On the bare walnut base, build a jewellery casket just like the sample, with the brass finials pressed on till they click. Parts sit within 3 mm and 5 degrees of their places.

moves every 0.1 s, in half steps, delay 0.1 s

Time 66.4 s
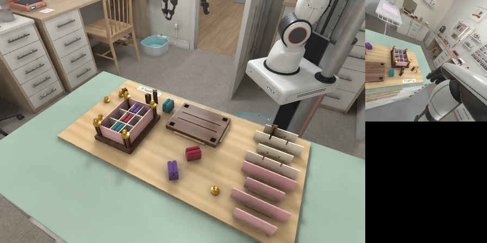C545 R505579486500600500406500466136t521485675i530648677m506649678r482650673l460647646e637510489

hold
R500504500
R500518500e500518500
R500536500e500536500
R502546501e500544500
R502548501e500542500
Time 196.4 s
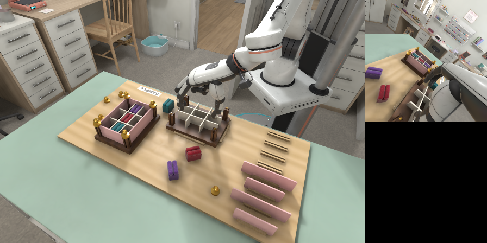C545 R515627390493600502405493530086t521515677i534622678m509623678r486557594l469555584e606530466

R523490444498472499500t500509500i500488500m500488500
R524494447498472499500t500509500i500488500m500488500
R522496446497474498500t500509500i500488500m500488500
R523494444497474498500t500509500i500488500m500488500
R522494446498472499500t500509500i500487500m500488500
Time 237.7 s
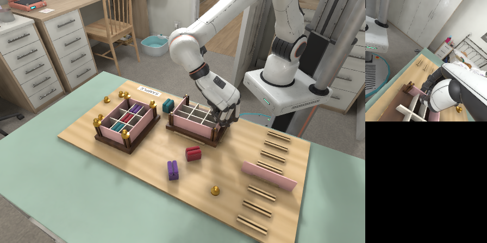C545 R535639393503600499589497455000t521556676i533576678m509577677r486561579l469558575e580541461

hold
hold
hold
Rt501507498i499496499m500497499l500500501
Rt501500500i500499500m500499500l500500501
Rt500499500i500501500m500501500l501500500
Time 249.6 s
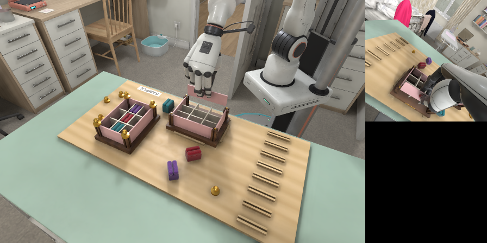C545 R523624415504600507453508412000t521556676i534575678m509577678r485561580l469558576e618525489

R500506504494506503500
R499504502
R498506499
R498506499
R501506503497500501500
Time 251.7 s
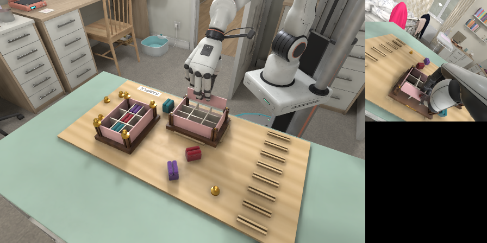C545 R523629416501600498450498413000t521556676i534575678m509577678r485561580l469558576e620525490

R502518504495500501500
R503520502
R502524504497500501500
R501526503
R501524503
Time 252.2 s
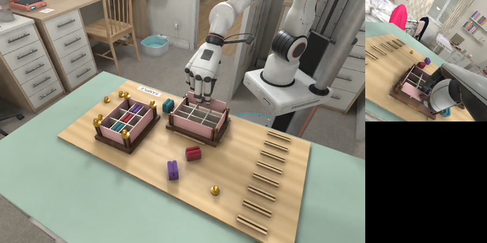C545 R523634416500600495450495413000t521556676i534575678m509577678r485561580l469558576e618525489

R500522500
R500516500
R502512501
R502504501
hold
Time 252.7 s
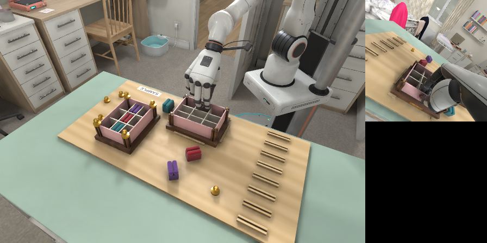C545 R523639416500600495450495414000t521556676i534575678m509577678r485561580l469558576e616525488

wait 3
R501500503t501507498i499496499m500497499l500499501
Rt500499500i500499500m500499500l500500501
Ri500501500m500501500l500501500
Rt500499500i500502500m500502500l501501500
Rt500499500i500503500m500503500
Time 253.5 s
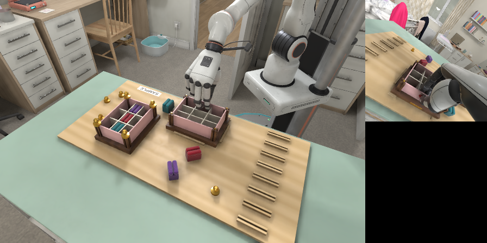C545 R523639416500600494450495413002t521553677i534576679m509577678r485561580l468559577e616525488

Rt500498500i500503500m500503500
Rt500495500i500507500m500504500r501497504l501499502
R500498500t500497500i499505500r500498504
Ri499503499r500497509l502497505
Rm500501500r500500506
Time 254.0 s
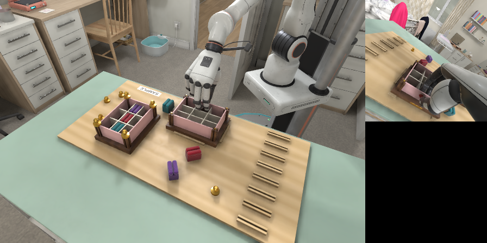C545 R523640416500600495450495414012t521550677i534583679m509582678r486559583l469558578e616525488

Rr500499504l501498504
Rr500500503
Rr500500503l500500502
Rr500500503l501500502
Rr500500503
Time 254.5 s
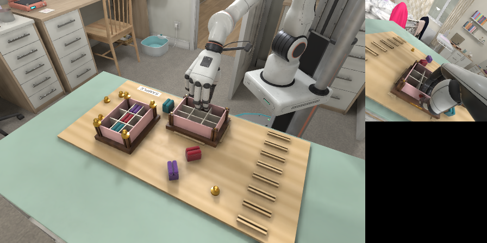C545 R523640416500600495450495413012t521549677i533583678m509583678r486558591l469555584e616525488

R501490503
R501476503r500499502
R502466501
R500464500
R500472500
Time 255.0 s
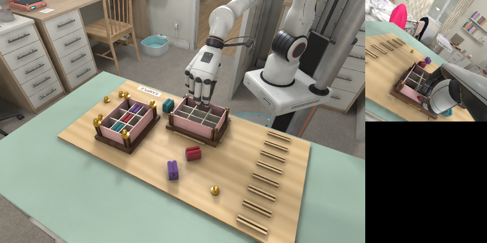C545 R523634416499600494450495414012t521550677i533583678m509583678r486557594l470555585e619525490

hold
R501498503
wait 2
Rt500498500i500504501m500499499
Rt500485503i500520505m499491492
Rt500462504i497541505m498476465
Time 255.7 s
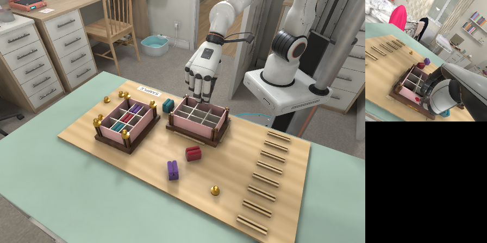C545 R523632416500600495450495413014t521548677i533585678m509582677r486557594l470555585e619525490

Rt500446500i493550500m499477442
Rt501454497i493544494m501491443
Rt501470494i492526493m502501466
Ri494512496
Rt500494498m500501495
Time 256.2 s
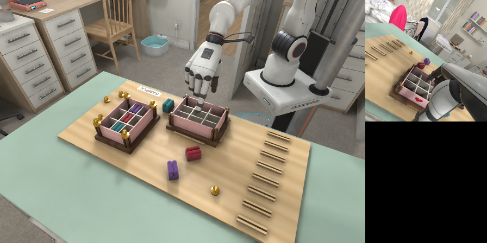C545 R523632416500600495450495414093t522488676i524645678m509561609r486557594l470555585e619525490

hold
hold
hold
R499492497500498500500t500512502i500495502
R498486492500496500500t500517502i500489502
R496486486500494500500t500516501i500489501
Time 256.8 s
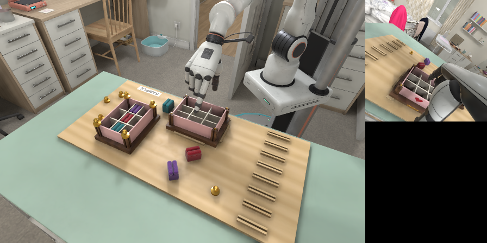C545 R523631415500600495451495413092t522490676i522646677m508562606r486557594l470555585e619525490

R497490482500492500500t500511500i500490500
R495494476500490500500t500511500i500489500
R493492473500488500500t499513500i499487500
R492494470500488500500t500513500i500488500
R491496467500486500500t500510500i500489500
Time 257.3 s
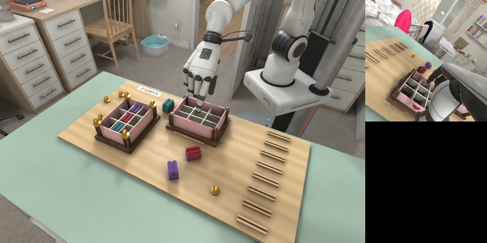C545 R521629409500600495459496409060t521512677i521625678m508562606r486557594l470555585e613526487

R491498463500484500500t500508496i500488497
R492498461500484500500t500508490i500488491
R491498460500484500500t501509484i501488484
R490500462499482502500t501506486i502489482
R490502462499482502500t500503491i502490488
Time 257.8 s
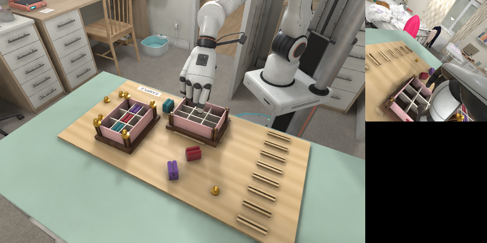C545 R518629398501600497473497404034t522528664i522605665m508562606r486557594l470555585e604528481

R491502460500484500500t501507493i501497494
R491504460500484500500t501506495i500498499
R491504460500484500500t501504497i500497500
R490504462499484502500
R491504460499482502500t500501500
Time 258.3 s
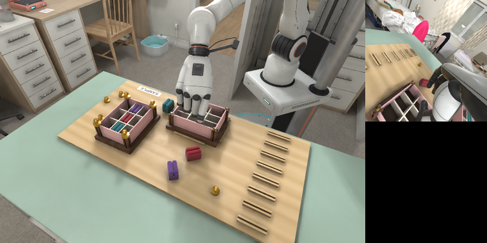C545 R515630387501600499490499401023t523535655i524597657m508562606r486557594l470555585e594532473

R492506461498484499500t500502500
R492508461498484499500t500502499i500498499
R490510464499484502500t501504498i501496498m500500497r500501497l500501498
R491510463499484502500t501502500i500500499m500501500r500501500l501500500
R492510465500486500500i500501500m500500501r500500501l501500500
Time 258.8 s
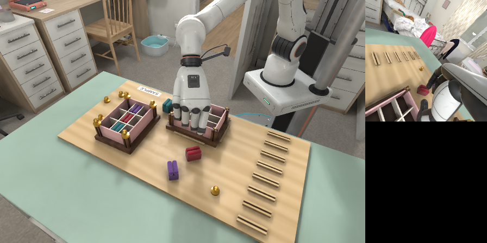C545 R512633376501600499506499400018t524538654i524594656m508561604r486557592l470556584e584538465

R493510468500486500500l500500501
R494510471499488502500
R494512474499488502500
R495514476499490502500
R495514481497492501500
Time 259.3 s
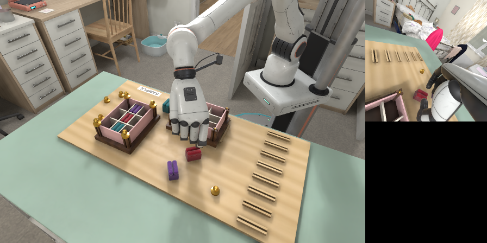C545 R510637367501600500519500402019t524538655i524595656m508561606r486557594l469556585e578544458

R496514484498492499500
R496514486500494500500
R499514490500496500500
R500510496499496502500
R500510500
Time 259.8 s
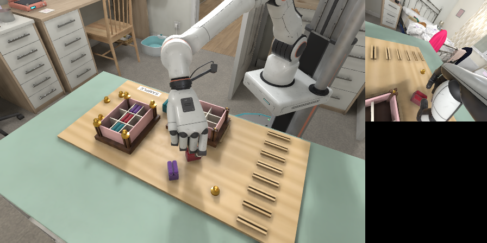C545 R509641363500600500525500403019t524538655i524595656m508561606r486557594l469556585e574548454

R500508500
hold
hold
hold
hold
hold
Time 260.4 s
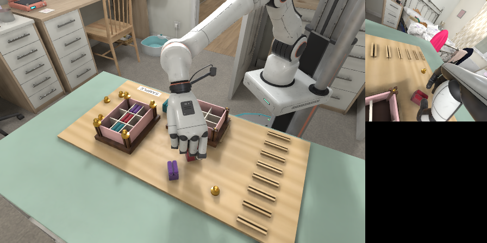C545 R509643363500600500525500403019t524538655i524595656m508561606r486557594l469556585e574549454

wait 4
R501510505
R501522505
R502524504
R501516503498498499500
R501508503
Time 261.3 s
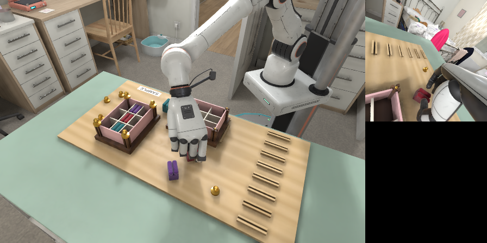C545 R509647363500600500526500403019t524538655i524595656m508561606r486557594l469556585e573550453

R499502502500500500500
hold
hold
Rt500503500i500498501
Rt500505500i500496501
Rt500505500i500495500
